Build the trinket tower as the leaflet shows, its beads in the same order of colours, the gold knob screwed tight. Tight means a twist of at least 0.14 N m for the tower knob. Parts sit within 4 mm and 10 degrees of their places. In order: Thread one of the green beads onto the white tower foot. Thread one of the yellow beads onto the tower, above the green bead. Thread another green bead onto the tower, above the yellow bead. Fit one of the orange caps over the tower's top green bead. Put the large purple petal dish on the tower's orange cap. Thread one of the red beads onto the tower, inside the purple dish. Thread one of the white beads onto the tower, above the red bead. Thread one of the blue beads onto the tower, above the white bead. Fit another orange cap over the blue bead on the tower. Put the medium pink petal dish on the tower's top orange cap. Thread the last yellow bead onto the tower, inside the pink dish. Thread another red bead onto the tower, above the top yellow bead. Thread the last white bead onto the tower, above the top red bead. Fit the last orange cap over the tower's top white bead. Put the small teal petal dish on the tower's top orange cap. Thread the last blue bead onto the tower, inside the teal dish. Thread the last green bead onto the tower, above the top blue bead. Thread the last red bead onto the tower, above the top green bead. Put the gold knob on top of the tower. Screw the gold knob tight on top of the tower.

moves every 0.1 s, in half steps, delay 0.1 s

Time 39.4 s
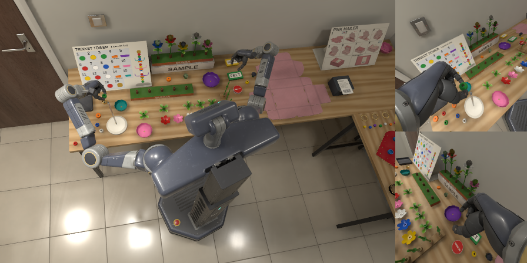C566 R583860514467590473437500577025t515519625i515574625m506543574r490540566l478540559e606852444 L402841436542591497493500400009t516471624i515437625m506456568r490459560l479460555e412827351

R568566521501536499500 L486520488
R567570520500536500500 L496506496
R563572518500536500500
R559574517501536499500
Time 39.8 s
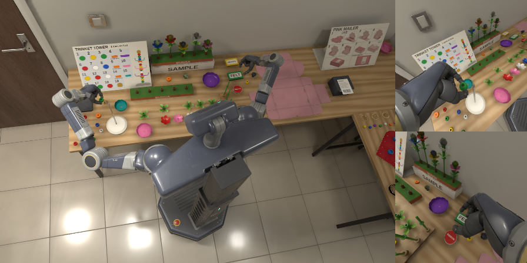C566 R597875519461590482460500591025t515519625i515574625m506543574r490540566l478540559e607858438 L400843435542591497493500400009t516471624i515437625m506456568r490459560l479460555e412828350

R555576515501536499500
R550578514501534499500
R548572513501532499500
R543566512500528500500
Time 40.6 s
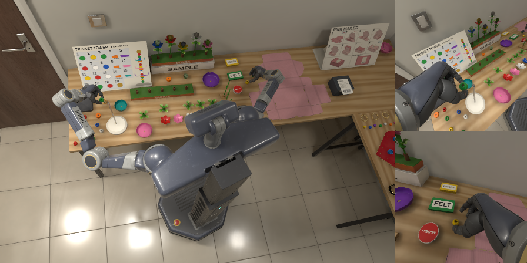C566 R615903526457590500501500600025t515519625i515574625m506543574r490540566l478540559e605864431 L400843435542591497493500400009t516471624i515437625m506456568r490459560l479460555e412828350

R514520503500508500500
R510516502500508500500
R506508500
R503504500
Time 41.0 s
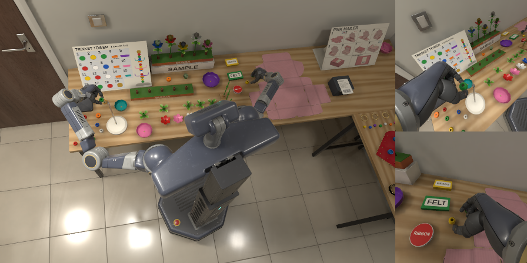C566 R618907527457590503506500600025t515519625i515574625m506543574r490540566l478540559e604864431 L400843435542591497493500400009t516471624i515437625m506456568r490459560l479460555e412828350

hold
R501498499500502500500
hold
hold
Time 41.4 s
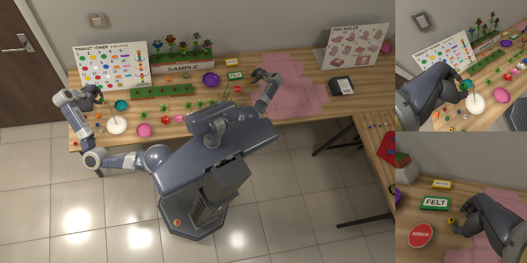C566 R618907527458591503507500600025t515519625i515574625m506543574r490540566l478540559e604864431 L400843435542591497493500400009t516471624i515437625m506456568r490459560l479460555e412828350

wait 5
L517500498
L530500497
L533502497
L530502500
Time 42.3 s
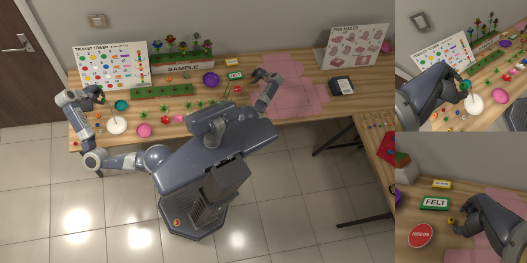C566 R618907527458591503507500600025t515519625i515574625m506543574r490540566l478540559e604864431 L404844435542591497493500400009t516471624i515437625m506456568r490459560l479460555e412830349

L521504500
L511506498
L503506497
L500506497
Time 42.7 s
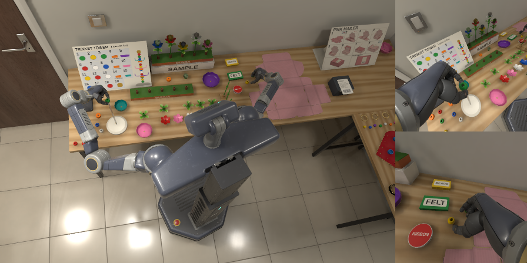C566 R618907527458591503507500600025t515519625i515574625m506543574r490540566l478540559e604864431 L408845435542591497493500400009t516471624i515437625m506456568r490459560l479460555e413832348

L500508497
L500510497
L500514497
L500518497
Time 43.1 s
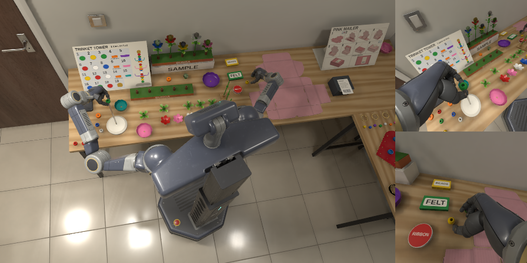C566 R618907527458591503507500600025t515519625i515574625m506543574r490540566l478540559e604864431 L408847435542591497493500400009t516471624i515437625m506456568r490459560l479460555e414834348

L500512497
hold
hold
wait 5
L501532499e503510494
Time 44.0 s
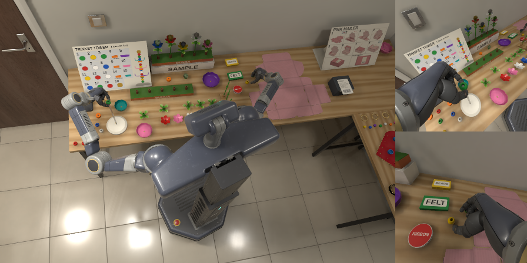C566 R618907527458591503507500600025t515519625i515574625m506543574r490540566l478540559e604864431 L408849435542591497493500400009t516471624i515437625m506456568r490459560l479460555e414835347

L501566499
L500590497
L500602497
L501608499
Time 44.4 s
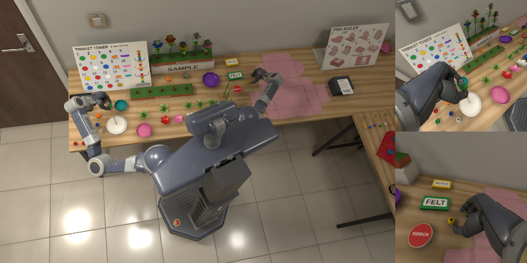C566 R618907527458591503507500600025t515519625i515574625m506543574r490540566l478540559e604865431 L408864435542591497493500400009t516471624i515438625m506456568r490459560l479460555e418843346

L501608499e524538497
L501608499e523532501
L500608497e524532505
L500608497
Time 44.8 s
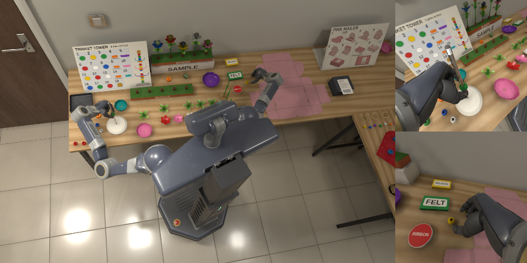C566 R618907527458591503507500600025t515519625i515574625m506543574r490540566l478540559e604864431 L408888435542591497493500400010t516472624i515438625m506456568r490459560l479460555e423851346

L500602497
L501584499t501494499
L500562497i501505498m500500499
L500532497i501505499r500500499
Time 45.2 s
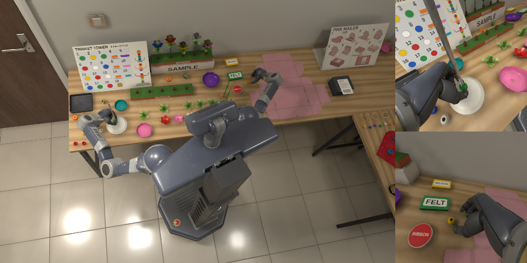C566 R618907527458591503507500600025t515519625i515574625m506543574r490540566l478540559e604864431 L408909435542591497493500400009t516471624i515438625m506456568r490459560l479460555e427856349

Lt500496499i500504499
L500498500i500504499r500500501
Lm500500501r500500501
R499502499
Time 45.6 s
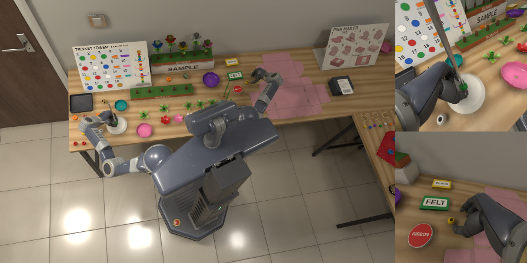C566 R618907527458591503507500600025t515519625i515574625m506543574r490540566l478540559e604864431 L408911435542591497493500400009t516471624i515438625m507456567r490459560l479460554e428856349

R493516498
R486530497
R482540498
R480542499
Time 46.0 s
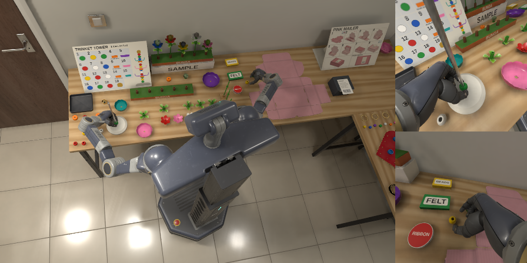C566 R616912527457590503507500600025t515519625i515574625m506543574r490540566l478540559e603865431 L408911435542591497493500400009t516471624i515438625m507456568r490459560l479460555e428856349

R484534501
R489522500
R494510497
hold
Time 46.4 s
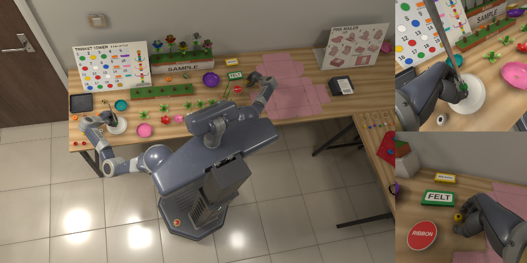C566 R613918527458591503507500600025t515519625i515574625m506543574r490540566l478540559e601866431 L408911435542591497493500400009t516471624i515438625m507456568r490459560l479460555e428856349

Rt500501499
hold
Rt499506499i500496500 Lt500496499i500503499
Rt499505500 Lt500499500i500501500
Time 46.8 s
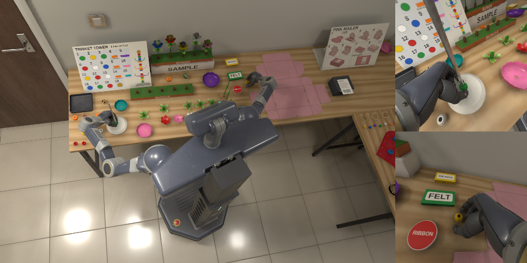C566 R613918527458591503507500600024t515520624i515574625m506543574r490540566l478540559e601866430 L408911435542591497493500400009t516471624i515437625m507456568r490459560l479460555e428856349

Ri500495500 Lt500501500i500499500
Rt500503500i500495500 Lt500502500i500498500
Rt500504500i500495500 Lt500503500i500497500
Ri500495500 Lt500504500i500496500
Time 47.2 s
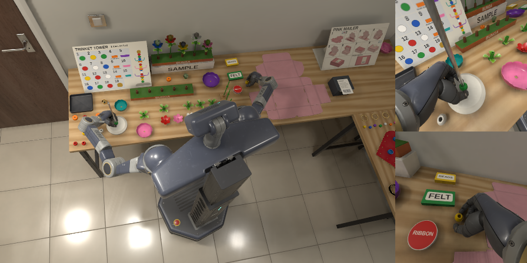C566 R613918527458591503507500600017t516523624i515568625m506543574r490540566l478540559e601866430 L408911435542591497493500400013t515473624i515435625m507456568r490459560l479460555e428856349

Rt499504500i500495500 Lt500507500i500491500m500500502r500500502l500500502
Rt499504500i500495500 Lm500501503l500502503
Rt499505500i500495500 Lm500501504r500500503
Rt499505500i500495500 Li500498500m500500504l501501503
